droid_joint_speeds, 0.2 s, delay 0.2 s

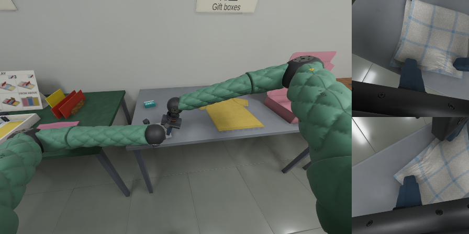R joints 102 32 -116 116 90 -56 -88, 658 -1 16, 3 21 -98, 17 96 21, 0. L joints 70 39 -89 135 36 -105 106, 606 87 20, 56 16 -81, 29 -96 1, 0. Torso joints 580. Base. Camera 148 -6 551, 78 -6 -62, -8 -100 0

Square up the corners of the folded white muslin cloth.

[0.00, 0.00, 0.00, 0.00, 0.00, 0.00, 0.00, 1.00, -0.01, 0.00, 0.00, 0.00, -0.01, 0.00, 0.00, 1.00, 0.000, 0.000, 0.000, 0.00]
